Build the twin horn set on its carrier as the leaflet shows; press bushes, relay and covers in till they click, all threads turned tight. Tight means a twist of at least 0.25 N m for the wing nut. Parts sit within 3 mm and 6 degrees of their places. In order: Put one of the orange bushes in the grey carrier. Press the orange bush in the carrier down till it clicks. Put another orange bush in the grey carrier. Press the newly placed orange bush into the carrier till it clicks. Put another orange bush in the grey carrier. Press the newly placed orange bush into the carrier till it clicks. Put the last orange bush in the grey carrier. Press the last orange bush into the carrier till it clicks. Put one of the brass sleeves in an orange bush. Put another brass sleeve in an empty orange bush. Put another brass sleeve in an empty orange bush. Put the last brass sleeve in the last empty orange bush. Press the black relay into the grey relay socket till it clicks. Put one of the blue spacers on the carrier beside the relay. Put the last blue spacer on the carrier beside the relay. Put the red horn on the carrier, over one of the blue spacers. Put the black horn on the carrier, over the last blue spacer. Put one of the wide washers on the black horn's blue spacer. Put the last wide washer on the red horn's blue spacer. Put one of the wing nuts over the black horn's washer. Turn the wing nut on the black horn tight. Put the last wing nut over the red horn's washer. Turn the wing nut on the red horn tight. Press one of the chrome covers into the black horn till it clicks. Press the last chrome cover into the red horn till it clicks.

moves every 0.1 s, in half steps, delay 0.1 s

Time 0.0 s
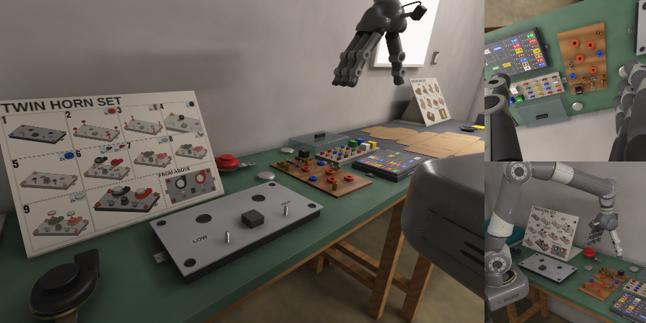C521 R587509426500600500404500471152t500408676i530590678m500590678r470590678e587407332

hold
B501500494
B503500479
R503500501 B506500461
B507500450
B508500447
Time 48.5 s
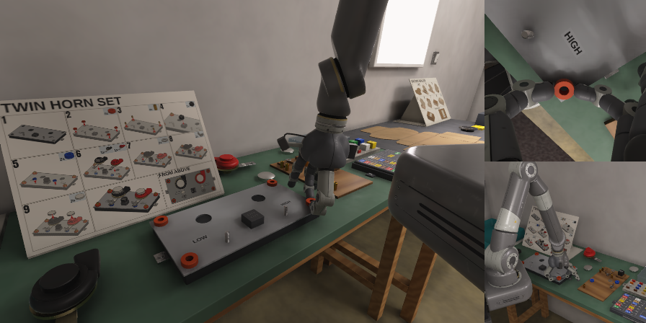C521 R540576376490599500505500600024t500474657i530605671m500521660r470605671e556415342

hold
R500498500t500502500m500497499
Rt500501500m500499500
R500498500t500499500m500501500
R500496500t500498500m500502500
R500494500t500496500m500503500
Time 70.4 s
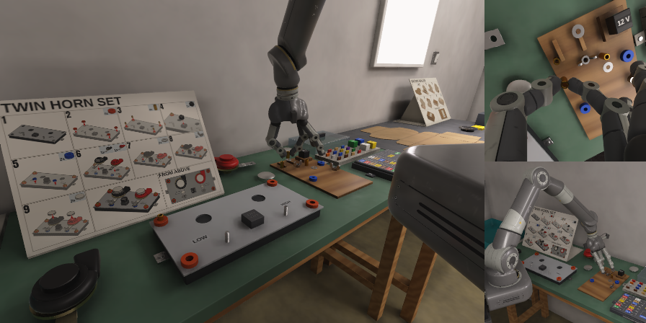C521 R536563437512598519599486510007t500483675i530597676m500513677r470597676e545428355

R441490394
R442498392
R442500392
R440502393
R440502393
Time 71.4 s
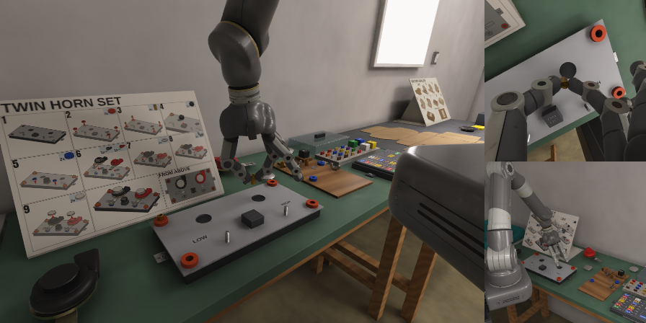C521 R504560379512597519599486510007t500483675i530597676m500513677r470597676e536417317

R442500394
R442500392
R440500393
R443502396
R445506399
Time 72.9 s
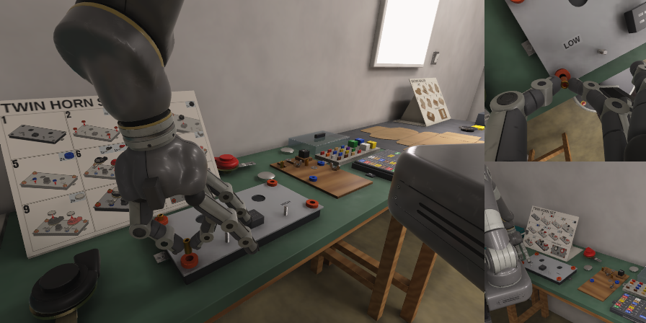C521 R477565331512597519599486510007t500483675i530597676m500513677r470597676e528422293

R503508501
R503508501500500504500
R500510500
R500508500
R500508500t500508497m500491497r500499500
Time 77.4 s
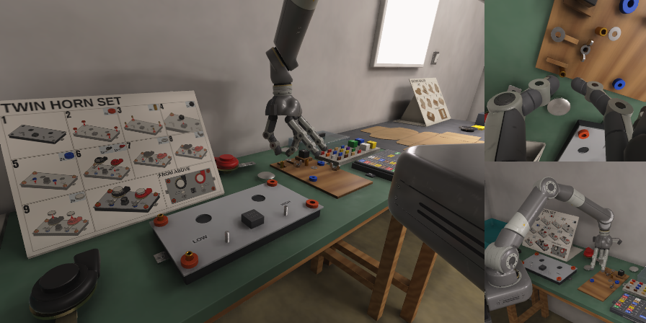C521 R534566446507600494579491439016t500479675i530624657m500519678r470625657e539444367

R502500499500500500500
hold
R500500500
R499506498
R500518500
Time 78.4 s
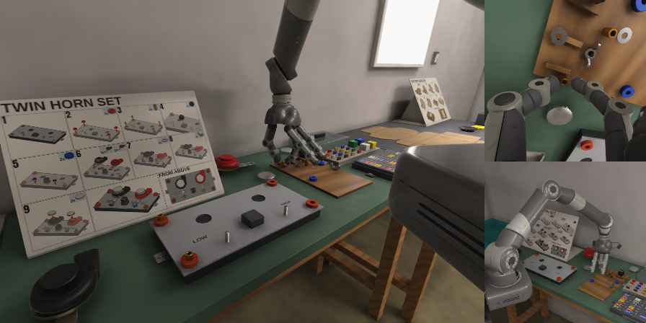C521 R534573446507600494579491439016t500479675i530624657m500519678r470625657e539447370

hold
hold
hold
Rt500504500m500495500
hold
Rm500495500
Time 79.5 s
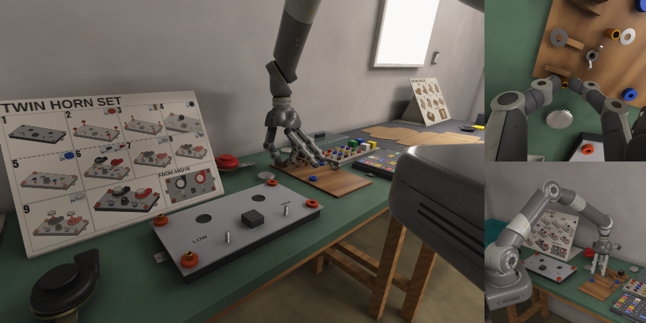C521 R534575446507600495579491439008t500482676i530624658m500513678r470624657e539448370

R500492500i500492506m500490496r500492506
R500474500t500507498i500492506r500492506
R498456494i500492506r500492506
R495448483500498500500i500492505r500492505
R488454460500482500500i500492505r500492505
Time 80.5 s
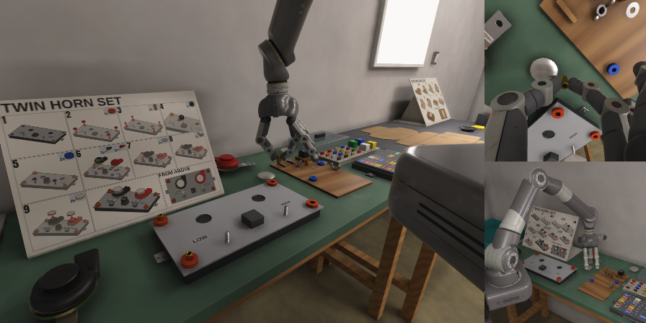C521 R527563424508600499598492483007t500483676i530599674m500513678r470601673e541429353

R472504414497440499500
R479510437497462499500i500496501r500495502
R487512462498482501500
R496508484
hold
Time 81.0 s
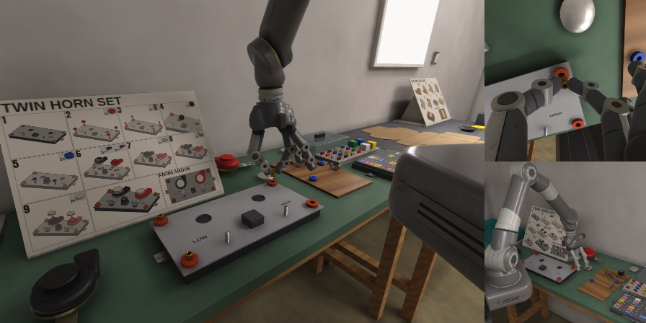C521 R520565404508600503595491529007t500483675i530594676m500513678r470595676e543422343

hold
hold
R500500500499500498500
R498504501
R498508501
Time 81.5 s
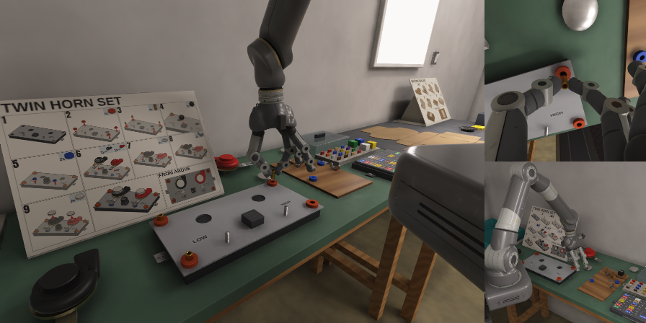C521 R520565403508600502595491529007t500483675i530594676m500513678r470595676e543422343

R501510502
R501510502502500499500
R500508500
R500508500
R500508500
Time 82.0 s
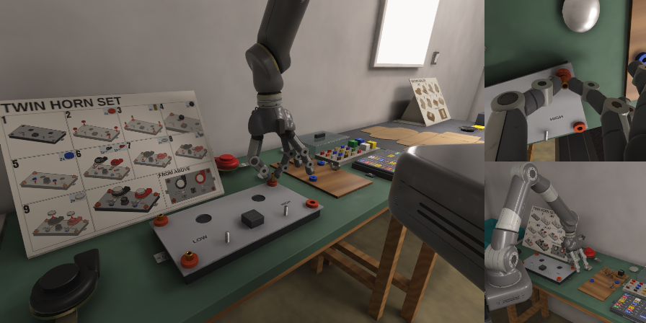C521 R520568404509600503595490529007t500483675i530594676m500513678r470595676e541423344

R500508500
hold
hold
hold
Rt500504498m500494498
Rt500501500m500499500
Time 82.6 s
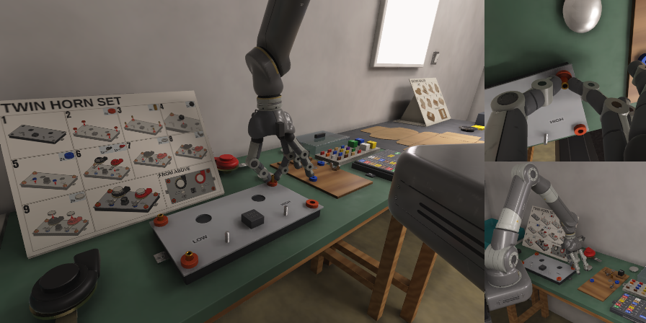C521 R520569404509600503595490529007t500483675i530594676m500513678r470595676e541424345

Rt500499500m500501500
Rt500497500m500502500
Rm500502500
hold
Ri500510495m500502500r500510495
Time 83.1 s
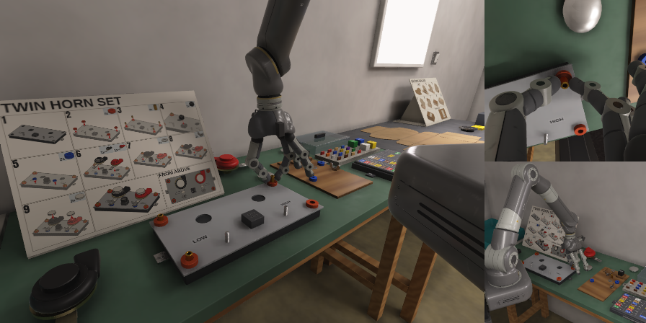C521 R520569404509600503595490529012t500481675i530594676m500516678r470595676e541424345

Ri500516492m500502499r500519489
R503484503i500521488m500502500r500520488
R506454509t500499500i500515490r500518488
R514442518500484500500i500512491r500511492
R530460538498454501500i500509494r500508494
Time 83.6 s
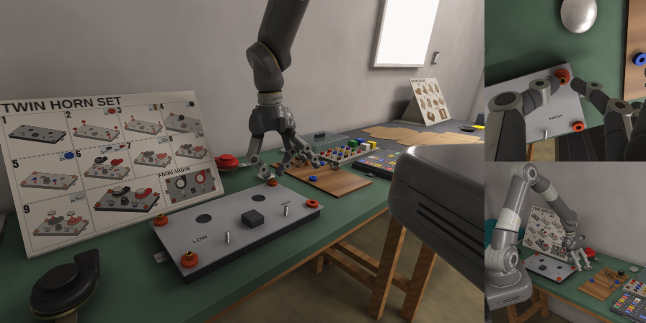C521 R521565404509600503595490529015t500480675i530614665m500518678r470616664e543422343

R544484556498430501500r500505496
R552496565498418501500i500504497
R553498569497416503500i500502498
R553500569497418503500
R556500570498418501500
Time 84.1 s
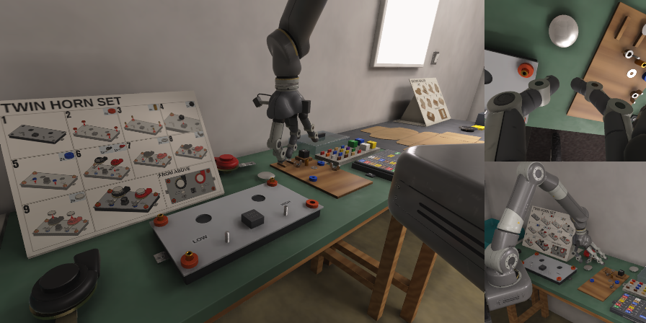C521 R532559419505600506559493580016t500479675i530624658m500518678r470625657e556420351

R553500569498420501500
R553500567498420501500
R553500569498418501500
R553502569498416501500
R548508561497424499500
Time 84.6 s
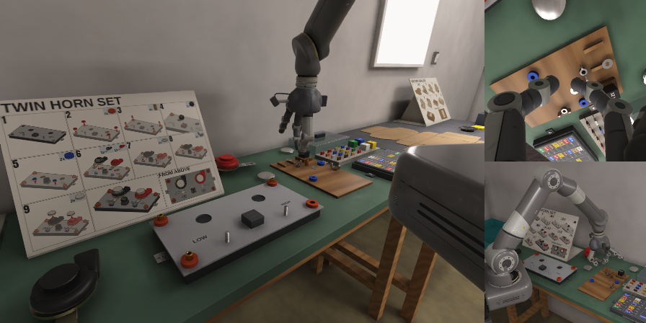C521 R546559438500600505485495599016t500479675i530625657m500518678r470625657e572425365

R540514551497434499500
R525528535500458500500
R514540518502484499500
R507530506
R501512502
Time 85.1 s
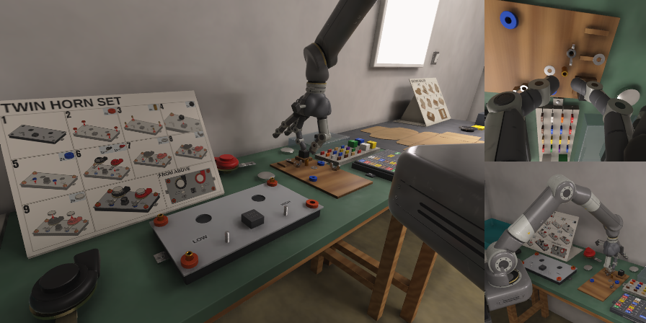C521 R556565450498600502439497579016t500479675i530625657m500518678r470625657e581434376

hold
hold
R500514500
R500526500
R500530500
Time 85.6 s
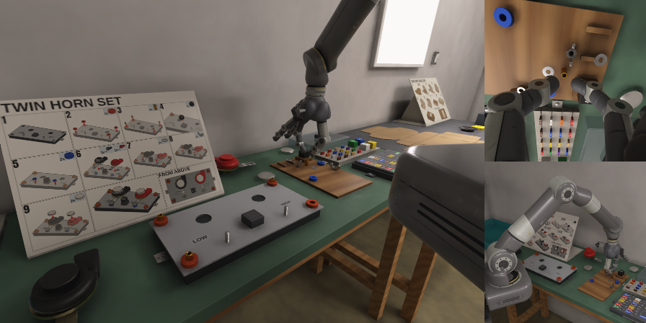C521 R556568451498600503440497580016t500479675i530625657m500518678r470625657e581435377

R500526500501500502500
R500520500
R500514500
R500506500
hold
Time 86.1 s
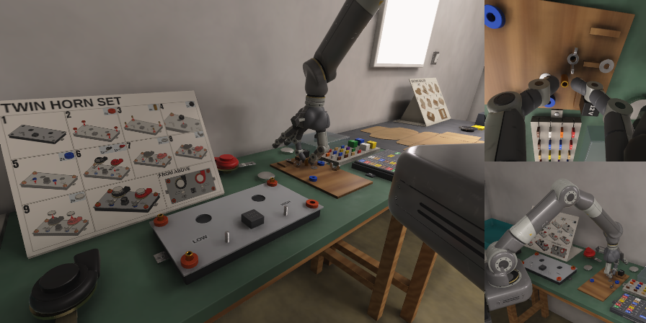C521 R556574451498600503440496580016t500479675i530625657m500518678r470625657e581438380

hold
Rt500504501m500495500
hold
Rt500504500m500495500
Rt500506500m500494500
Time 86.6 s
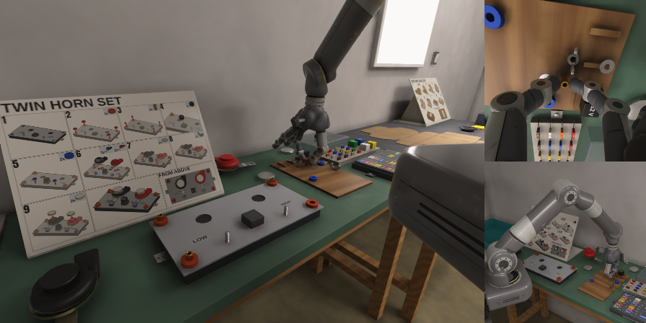C521 R556575451498600503440496580010t500482676i530625657m500515678r470625657e581438380

Rt500503499i500499501m500496498
Rt500505498i500495504m500492496r500497502
Rt500507497i500493506m500487494r500493506
Rt500507497i500492506m500488495r500493506
R500490500t500508497i500492506m500487495r500492506
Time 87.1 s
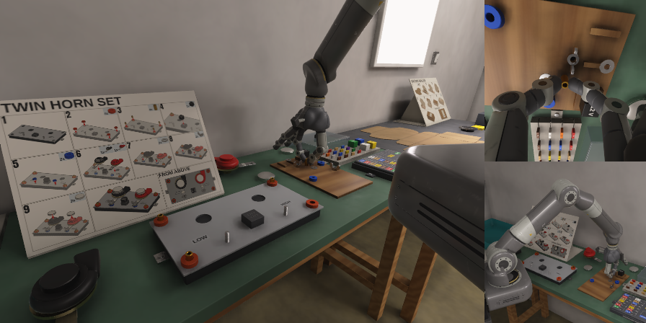C521 R556575451498600503440496580007t500483676i530620661m500513678r470620661e581438380

R500472500i500492506r500492506
R500454494i500492505r500492506
R497442482i500492505m500488495r500492505
R490450452i500492505r500492505
R480472411i500492505
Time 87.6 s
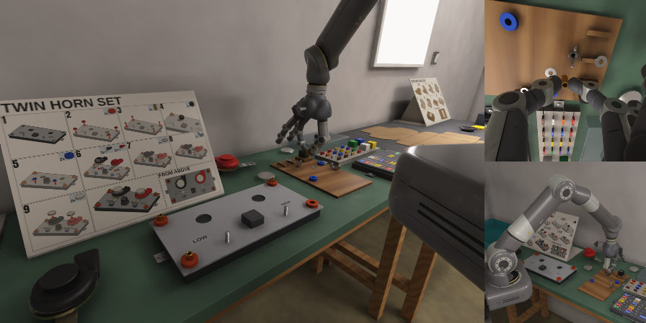C521 R555564448498600504440496580007t500483676i530608669m500513678r470608670e581433375

R473490384i500492505r500494504
R473496377i500492504r500494503
R473500377
R474500377
R474500377i500497501r500498501
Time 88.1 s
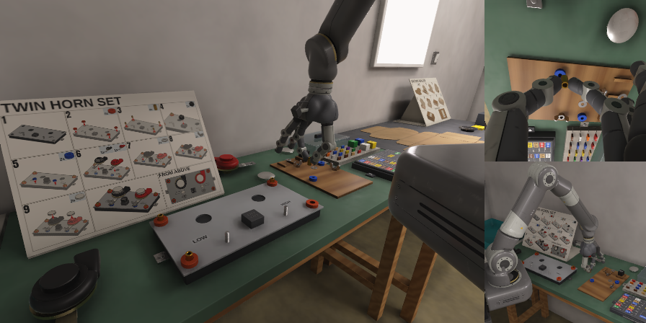C521 R548562416498600504440495580007t500483676i530597675m500513678r470599675e578418358

R473500377r500497501
R473500379
R475502383
R480508402r500498501
R486516432
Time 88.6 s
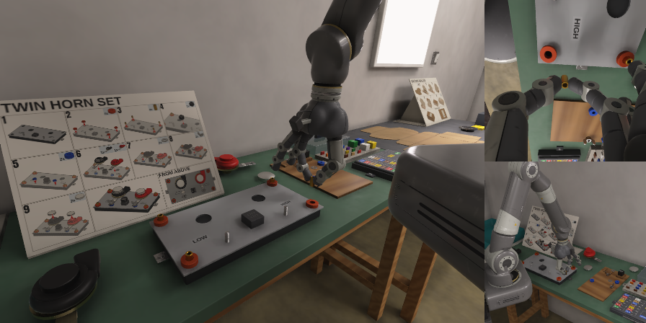C521 R541562383498600504440495580007t500483676i530594676m500513678r470596676e574409340

R491518462
hold
R499502498
R500500500498500501500
hold
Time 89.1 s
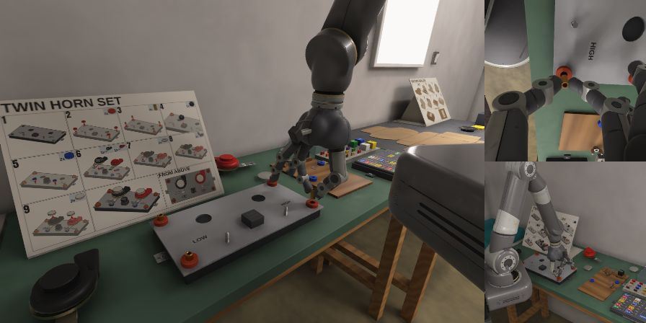C521 R540565376498600503440496580007t500483676i530594676m500513678r470595677e572409338

hold
R500500500502500499500
R500506500504500499500
R500510500504500500500
R499510498504500500500
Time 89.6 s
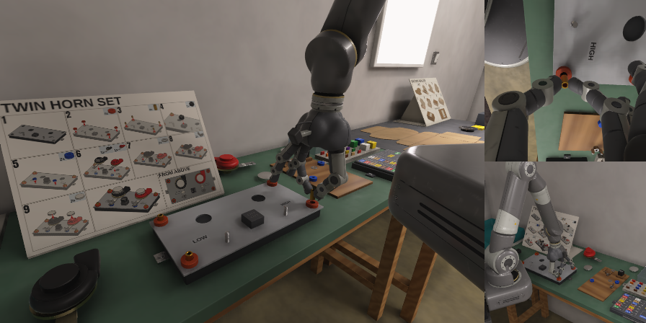C521 R540566376498600505440495580007t500483676i530594676m500513678r470595677e571409338

R502510499
R502510499
R500510500
R500510500
R500508500
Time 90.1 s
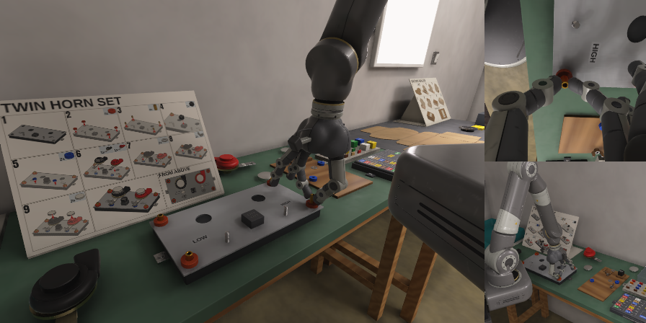C521 R540569376498600506440494580007t500483676i530594676m500513678r470595677e569410340

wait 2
Rt500506498m500491497
Rt500502499m500497499
Rt500499500m500501500
Rt500498500m500502500
Rt500497500m500503500
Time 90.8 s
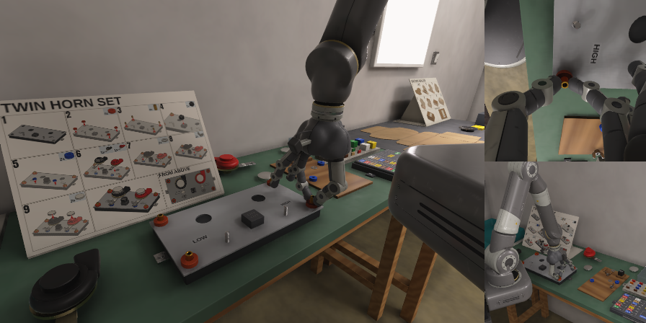C521 R540569376498600506440494580008t500483676i530594676m500514678r470595677e568410340

Rt500496500m500504500
Rt500488500i500514493m500512500r500515492
Rt500487500i500517491m500513500r500517491
Ri500521488r500517490
Ri500517488r500515489
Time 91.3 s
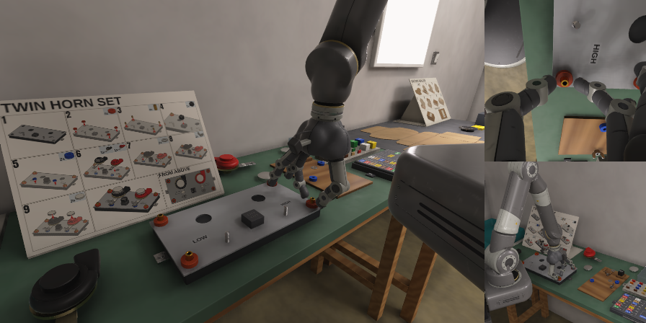C521 R540569376498600506440494580029t500473676i530605671m500525678r470606671e568410340

Ri500512490r500513490
Rr500510492
R500496500
R501468502i500505496
R502440510500496500500r500501499
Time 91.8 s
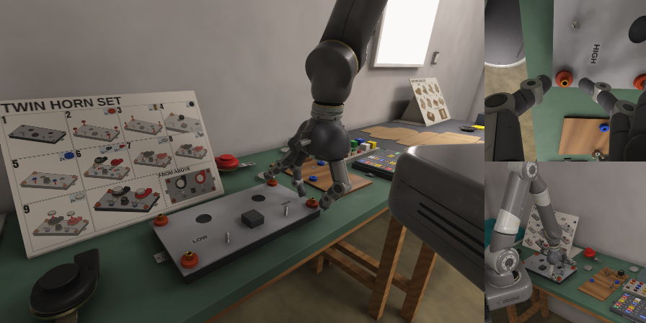C521 R540569376498600506440494580039t500467676i530618663m500530678r470623658e568410340

R510444546499476498500r500501499
R518466588497456499500i500504496
R521486612497448499500
R523496616497444499500
R523500616500442500500i500505496
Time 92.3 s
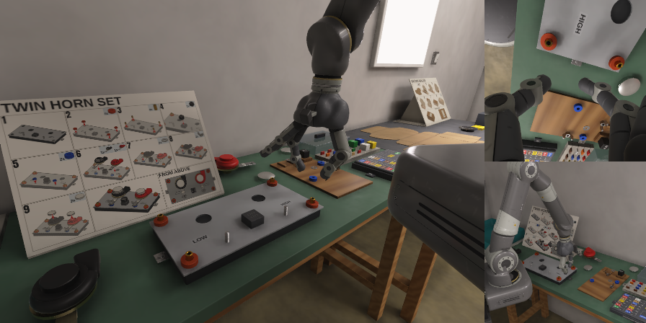C521 R543558392497600505420495560039t500467676i530622660m500530678r470624657e578409341

R521502618500442500500i500503497
R523500618499442498500i500504497
R523500616500444500500i500501499
R523500616502444499500
R521500618502442499500
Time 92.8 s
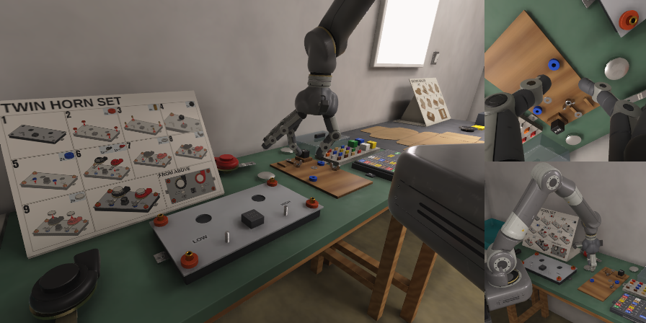C521 R549558424496600500400496509039t500467676i530625656m500530678r470624657e587420362

R521500617501442497500i500502498
R522502614501444497500
R519504602502446499500
R514510585502450499500
R510522556502470499500
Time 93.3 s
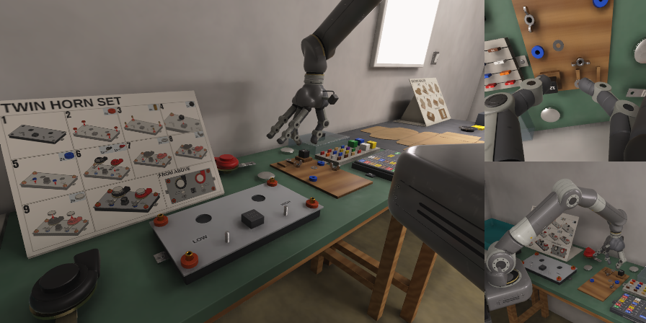C521 R555558455497600498410497456039t500467676i530622659m500530678r470624657e592438380

R504530533
R503520514
R501506504
hold
hold
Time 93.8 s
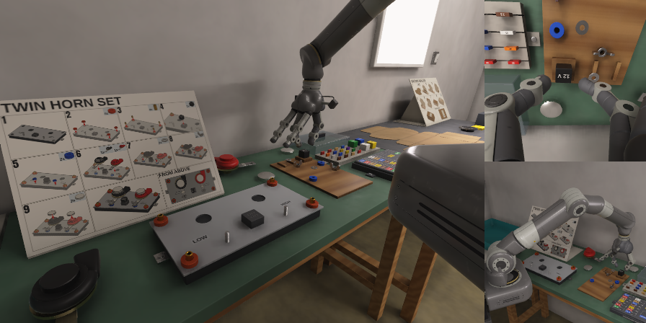C521 R556563464498600498417497444039t500467676i530622659m500530678r470624657e592447386

R498514501
R499530503500502500500
R499536503
R500530500
R499522498
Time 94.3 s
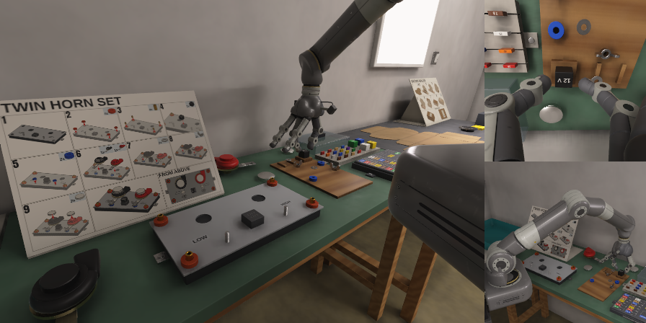C521 R556569465498600498416497445039t500467676i530622659m500530678r470624657e592450387

R500516500
hold
hold
hold
Rt500506500i500502498m500495500
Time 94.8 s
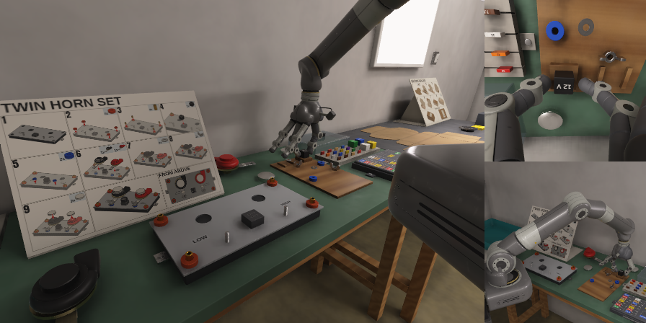C521 R556572464498600498416497445039t500467676i530623659m500530678r470624657e591451388

hold
Rt500506500m500495500
Rt500506500m500495500
Rt500506500m500495500
Rt500506500m500495500
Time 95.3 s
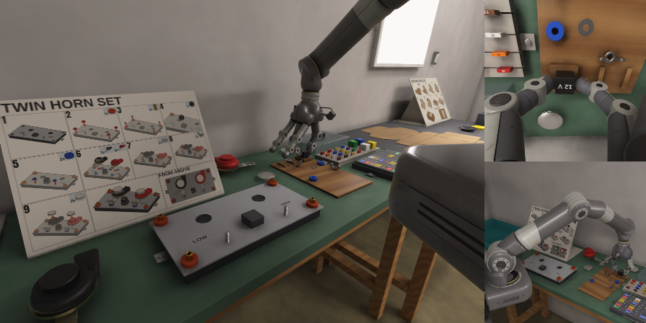C521 R556572464498600498416497445027t500474676i530622660m500524678r470624657e592451388

Rt500504498m500495498
Rt500508497i500499500m500486495r500494505
R500502500t500513494i500496503m500478491r500493506
Rt500514495i500493506m500477491r500492506
R500490500t500515495i500494504m500477491r500492506
